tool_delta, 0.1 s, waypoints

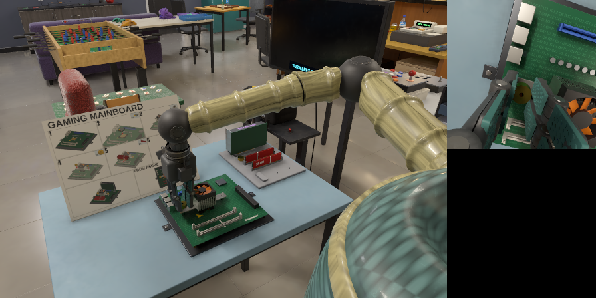R -124 575 726, 0 100 0, 86 0 51, 21. Base. Camera 651, -1 49 87, 100 1 0

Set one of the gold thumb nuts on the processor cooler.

R500500507500499500491 B500500500
